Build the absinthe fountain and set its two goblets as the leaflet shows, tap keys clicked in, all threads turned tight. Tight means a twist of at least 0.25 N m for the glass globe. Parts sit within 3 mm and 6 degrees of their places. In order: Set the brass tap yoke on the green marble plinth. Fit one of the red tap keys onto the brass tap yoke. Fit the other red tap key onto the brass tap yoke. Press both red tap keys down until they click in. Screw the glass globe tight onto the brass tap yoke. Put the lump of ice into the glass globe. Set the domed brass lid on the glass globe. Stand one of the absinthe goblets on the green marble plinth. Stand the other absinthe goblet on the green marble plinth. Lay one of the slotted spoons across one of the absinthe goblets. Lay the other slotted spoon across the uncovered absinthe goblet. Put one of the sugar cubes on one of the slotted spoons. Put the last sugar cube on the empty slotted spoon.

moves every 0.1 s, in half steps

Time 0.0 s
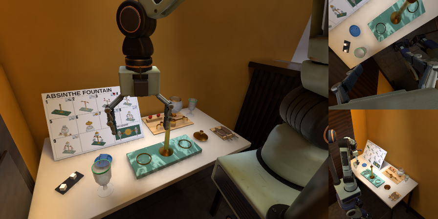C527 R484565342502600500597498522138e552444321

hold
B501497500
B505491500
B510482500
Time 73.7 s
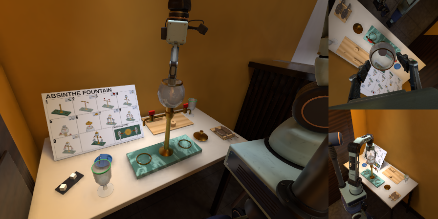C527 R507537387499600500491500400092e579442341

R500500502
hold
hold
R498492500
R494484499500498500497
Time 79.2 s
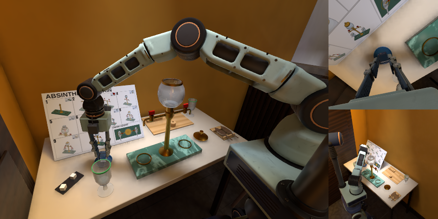C527 R439615371500600501600500509033e515503365

R523428505498496500500
R533416509498494500500
R543408512500492500500
R549406513500490498500
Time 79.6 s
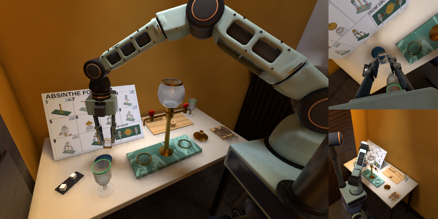C527 R446596373499600500599501514033e523487367

R551402513498488498500
R551402513498490498500
R553404514498490498500e560438505
R551404511498490498500e560444503
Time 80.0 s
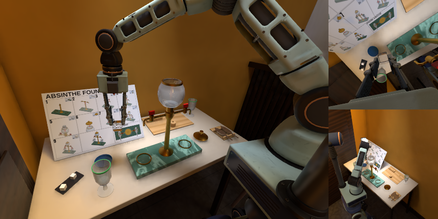C527 R457575376499600500597501522033e536471368

R551402513498490498500e559446497
R551402513500488498500e558450490
R551404513500488498500
R552404516498490498500
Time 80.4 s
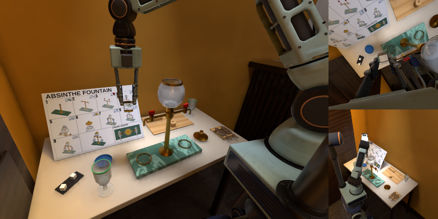C527 R468554379499600500595501530033e550460366

R554404516498490498500
R555406514498488498500
R557408514500488498500
R560410515500490498500
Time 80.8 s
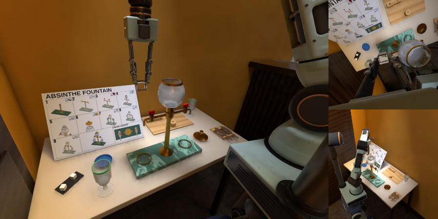C527 R480534382500600500592500538033e563451360

R568420516500490498500
R576432517500488498500
R584452518500488498500
R585476516500488498500
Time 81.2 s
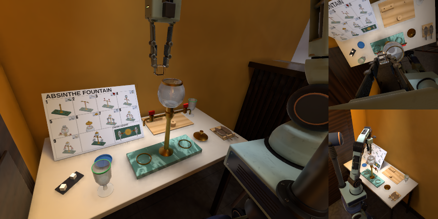C527 R497521386500600500589500546033e576444351

R573498513500490498500
R555512508500494500500
R534514505500496500500
R514512504
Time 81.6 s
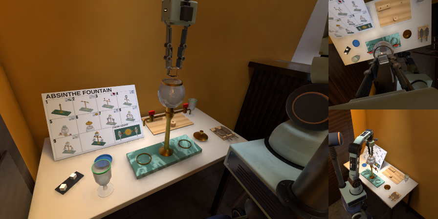C527 R507523388500600500586500550033e583442342

R504508503
hold
hold
hold
hold
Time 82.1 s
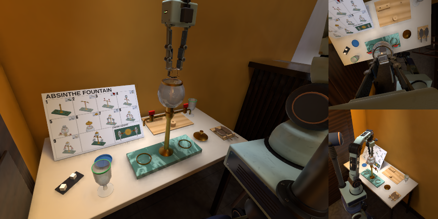C527 R508523388500600500586500550033e583442342

R498504500
R498510498
R498516498
R498516500
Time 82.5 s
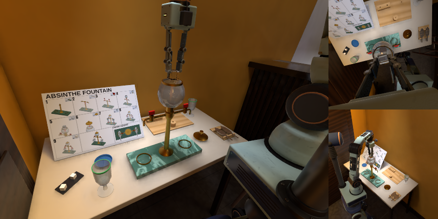C527 R507526387500600500586500550033e582442343

R500520500
R500528500
R500538500
R500544500
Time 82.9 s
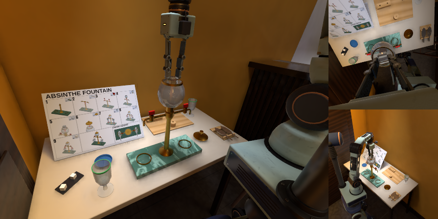C527 R507533387500600500587500550033e582442344

R500546500
R500544500
R500534500
R500520500
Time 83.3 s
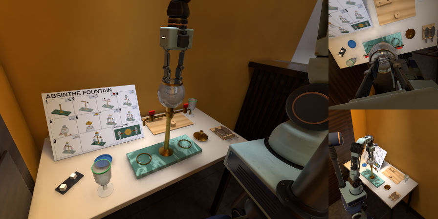C527 R507541387500600500586500550033e581443347

R500508500
hold
hold
R500500500500500500510
R500500500500500500506
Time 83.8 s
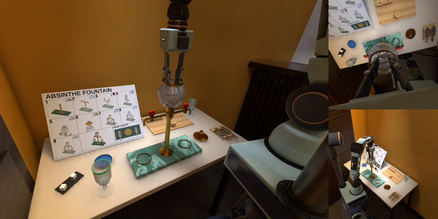C527 R507542387500600500586500550033e580443347

hold
hold
hold
hold
R500492500
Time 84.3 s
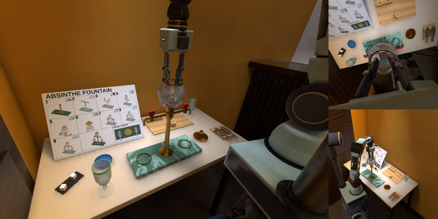C527 R507542387500600500586500550038e580443347

R500482502
R501466504500502500500
R502456512500506500500
R506452531500514500500
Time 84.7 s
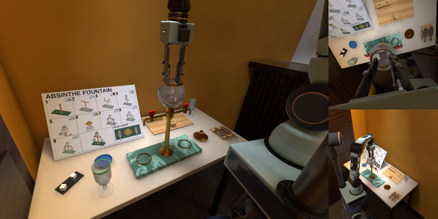C527 R507535388500600500587500549039e581442346

R511458552500522500503
R520478570502534500500
R529500577502542500503
R542528569504546501500
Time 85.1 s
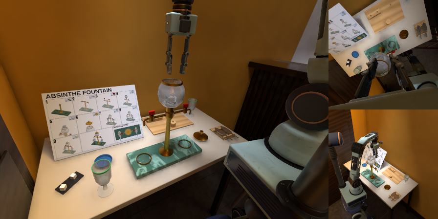C527 R511530402500600501596500526044e581443350

R553552554506546501503
R561568537508544499500
R565576526508542499500
R566580520506540499500
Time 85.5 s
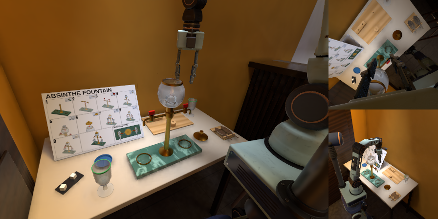C527 R522542411501600504600499498047e583443350

R568584518504540501504
R566584520504540501500
R566582522504540499500
R561582525505542497500e500510540
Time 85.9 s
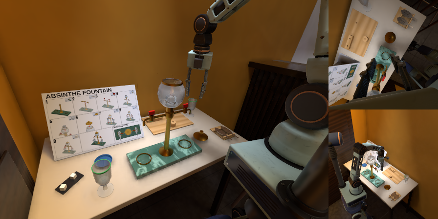C527 R538562416503600507593500464051e583444353

R557584527505542497500
R552588530505544497500
R546592531507546497500
R538596530507546495500
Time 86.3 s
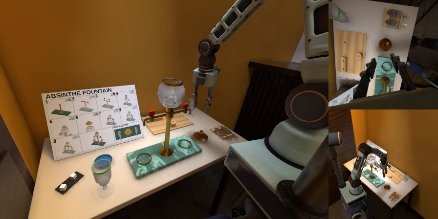C527 R550581422508599508576499435051e581448366

R533596525507542495500
R528596518507538493500
R525594510507530493500
R518582505507522493500
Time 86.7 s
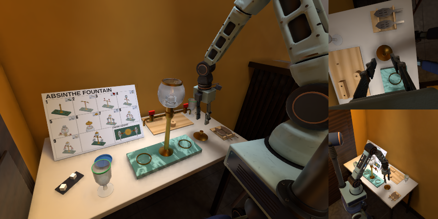C527 R557602425515598509555499416051e570458379

R512564502505514495500
R508540501505508497500
R504522501
hold
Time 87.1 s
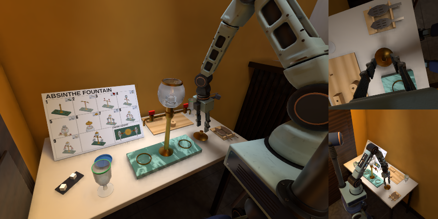C527 R558613426518598510549500413051e563465384

R500502500500500500500
hold
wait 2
R498506498500500500497
R498512498500500500491
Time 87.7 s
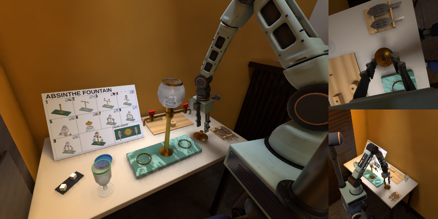C527 R558613425518598510549500413050e562465384

R498520498
R498526500
R498524500
R500516500
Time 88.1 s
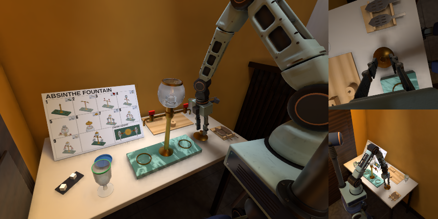C527 R558618425518598510549500413042e559468386

hold
R500502500500500500497
R500500500500500500460
R500500500500500500460
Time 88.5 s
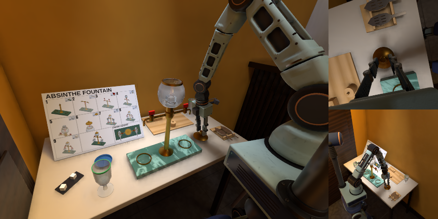C527 R558619425519598510548500413031e559469386

hold
hold
hold
hold
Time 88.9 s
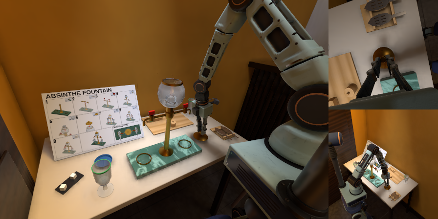C527 R558619425518598510549500413020e559469386

R498492500
R498480500
R494460501
R486442500500502500500
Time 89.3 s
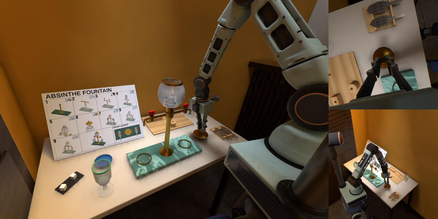C527 R557615425518598510549500413020e561466384

R476422499500504502500e539456465
R468406499
R464398497498502502500
R461396492
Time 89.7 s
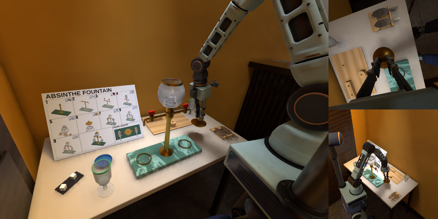C527 R550593425517598509547500412020e568456375

R457396488
R460398482498498500500
R460398480498496500500
R459396478500496500500
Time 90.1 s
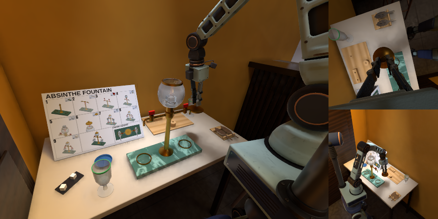C527 R541570421517598509548500412020e573448362

R459398476500496500500
R459398476500496500500
R459398476500496500500
R459400476500496498500
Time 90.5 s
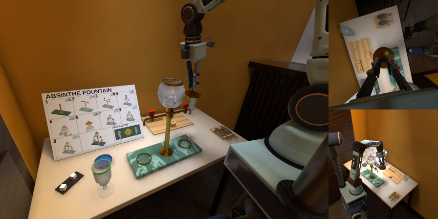C527 R533548416517598510551500414020e577444352

R459400474
R458402470500498498500
R455406465500498498500
R450416458
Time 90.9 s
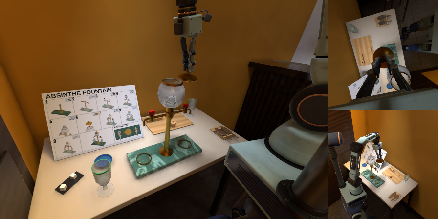C527 R523527409518598511552500415020e578443347

R442438451
R441456445
R447478450
R457496459
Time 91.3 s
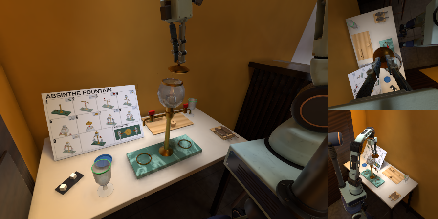C527 R511519398519598511552500415020e575443346

R475506476
R489506490
R496504497
hold
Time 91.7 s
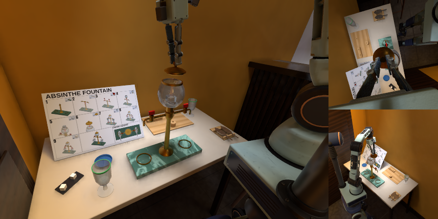C527 R509520396518598511552500415020e573444346

hold
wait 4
R497504492
R495508481
R490512468
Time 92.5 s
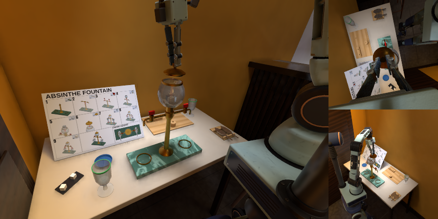C527 R508521393518598511552500415020e573444346

R490516460
R490518468
R495516481
R499516494
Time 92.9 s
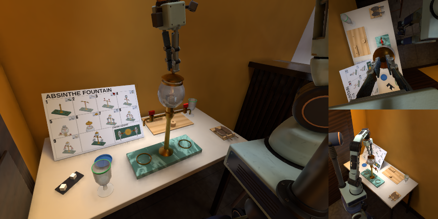C527 R506525387518598511552500415020e573443344

R500514498
R500510500
R500506500
hold
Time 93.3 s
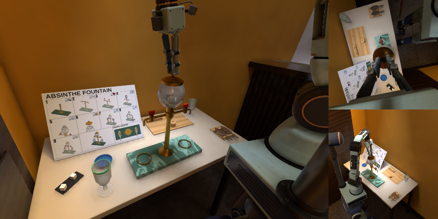C527 R506527387518598511552500415020e573443344

R500500500
hold
hold
R500500500500500500517
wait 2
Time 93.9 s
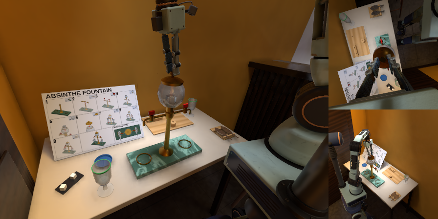C527 R506527387518598511552500415034e573443344

hold
hold
hold
R498492500
R494484497500500500505
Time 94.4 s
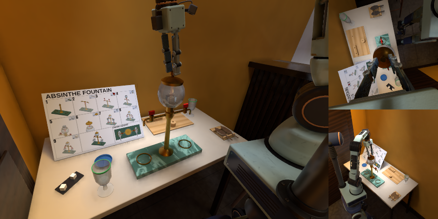C527 R506526387518598511552500415038e573443344

R482478487502496498500
R467480475503494496515
R447494462503490494500
R434512454503486494515
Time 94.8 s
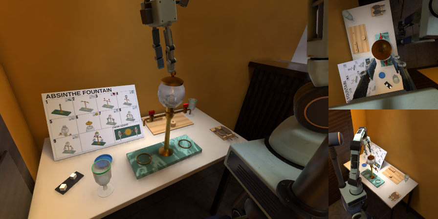C527 R497524381520597514557500418054e569445345

R431536449505486493500
R433558446507486493516
R439574447507484493500
R445580449507484493516e436534509
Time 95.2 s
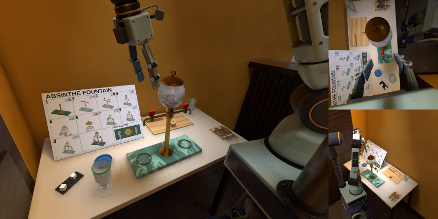C527 R484537369524595521566500425076e555450347

R446584452505486495500
R446584454505486495512
R446584452507486495500
R445586449507486495503
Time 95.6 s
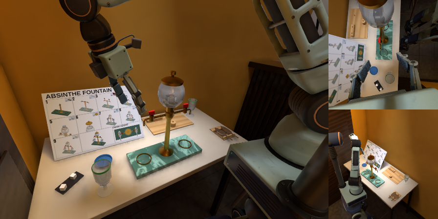C527 R472555359527592528573499432093e539460347

R446586452507486497500
R448584454507486497500
R448586452507484497500
R446586452507486495500
